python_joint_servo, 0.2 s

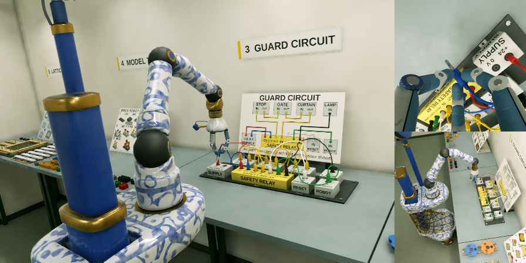R joints -34 38 -28 93 20 57 -12, 534 117 894, -4 -1 -100, 98 19 -4, 14, tips 0 -19 146, 12 3 146, -13 3 146. Torso joints 499. Base. Camera -554 -710 1322, 74 63 -24, 63 -77 -12
arm.servo_j([-0.588, 0.655, -0.487, 1.629, 0.344, 0.988, -0.207])
arm.gripper.move(0.014)
arm.move_thumb(0.000, -0.019, 0.146)
arm.move_index(0.012, 0.003, 0.146)
arm.move_middle(-0.013, 0.003, 0.146)
torso.move(0.499)
base.move(0.000, 0.000, 0.000)

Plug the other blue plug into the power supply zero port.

arm.servo_j([-0.600, 0.630, -0.470, 1.665, 0.368, 0.809, -0.234])
arm.gripper.move(0.000)
arm.move_index(0.005, 0.003, 0.143)
arm.move_middle(-0.006, 0.002, 0.143)
